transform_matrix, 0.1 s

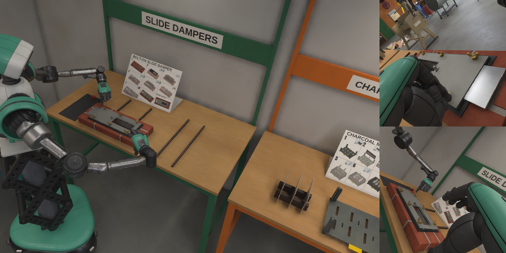R 476 -300 238, -1 65 -76, 0 76 65, 96, tips 15 -8 124, 21 102 125, 4 103 125, -13 103 121, -27 98 105. L 468 287 89, -12 -32 -94, 4 94 -32, 0, tips 21 -43 80, 18 -44 123, 6 -44 75, -10 -40 66, -22 -39 59. Base. Camera 120 -1430 1397, 39 65 -66, 89 -46 8
right matrix: -1.000 0.001 -0.013 0.476 -0.008 0.761 0.648 -0.300 0.011 0.648 -0.761 0.238; gripper: 0.096; thumb: 0.015 -0.008 0.124; index: 0.021 0.102 0.125; middle: 0.004 0.103 0.125; ring: -0.013 0.103 0.121; little: -0.027 0.098 0.105
left matrix: -0.992 0.042 -0.119 0.468 0.078 0.945 -0.318 0.287 0.100 -0.325 -0.941 0.089; gripper: 0.000; thumb: 0.021 -0.043 0.080; index: 0.018 -0.044 0.123; middle: 0.006 -0.044 0.075; ring: -0.010 -0.040 0.066; little: -0.022 -0.039 0.059
base: 0.000 0.000 0.000

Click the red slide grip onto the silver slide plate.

right matrix: -1.000 0.000 -0.012 0.475 -0.008 0.761 0.648 -0.301 0.009 0.648 -0.761 0.238; middle: 0.004 0.104 0.125; ring: -0.012 0.104 0.122; little: -0.028 0.102 0.103
left matrix: -0.995 -0.059 -0.084 0.464 -0.028 0.944 -0.329 0.296 0.099 -0.325 -0.941 0.109; thumb: 0.021 -0.044 0.080; index: 0.017 -0.047 0.124
base: -0.001 0.000 0.001
